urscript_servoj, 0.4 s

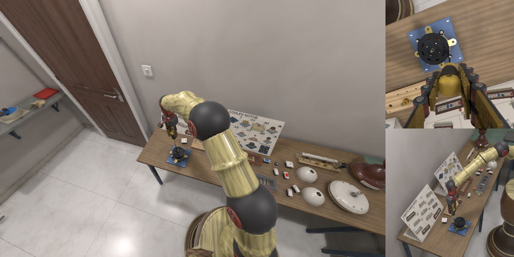R joints -34 28 22 73 0 57 64, 595 376 238, -1 -1 -100, 50 87 -1, 31. Torso joints 271. Base. Camera 56 202 958, 64 4 -77, 7 -100 0
servoj([-0.5876, 0.4944, 0.3814, 1.2715, -0.0042, 0.9983, 1.1101])
rq_move(196)
set_torso([0.271])
set_base([0.000, 0.000, 0.0000])

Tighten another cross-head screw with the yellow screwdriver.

servoj([-0.5875, 0.4936, 0.3828, 1.2717, -0.0103, 0.9990, 0.1821])
rq_move(213)
set_base([0.000, 0.000, 0.0002])
